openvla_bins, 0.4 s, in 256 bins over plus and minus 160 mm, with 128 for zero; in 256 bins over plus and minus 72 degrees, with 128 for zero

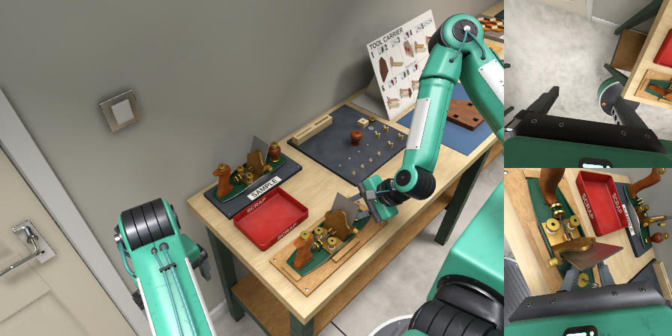R 274 117 1027, -53 40 75, -41 -89 18, 34. L -134 238 690, 9 72 68, 72 -52 46, 110. Base. Camera 894, -9 -72 -69

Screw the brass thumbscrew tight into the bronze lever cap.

128 128 126 148 121 145 79 128 128 128 128 128 128 255 128 128 128
